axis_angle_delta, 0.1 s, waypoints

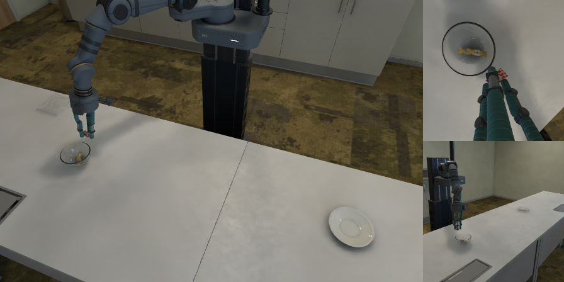R 616 -377 96, 16 -15 -98, -22 -97 11, 29. Base. Camera 1271 401 975, -65 -23 -73, -33 94 -1

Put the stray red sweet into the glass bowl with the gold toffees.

position: 0.0 0.0 0.0; rotation: 0.04 0.02 1.00 0.7; gripper: 2.6
base: 0.0 -1.2 1.0
